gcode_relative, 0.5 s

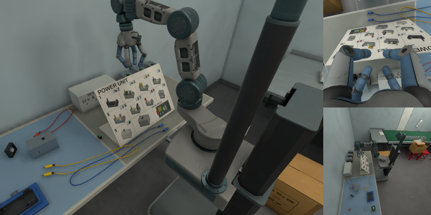R 525 25 325, -17 -1 -99, 80 59 -14, 46, tips 0 -33 157, 32 0 157, 0 32 157, -32 0 157. Base. Camera -137 555 735, 51 -59 -63, -73 -68 5

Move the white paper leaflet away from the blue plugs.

G91 G1 X21.3 Y4.5 Z-13.2 A3.6 B9.6 C6.9 S45.6
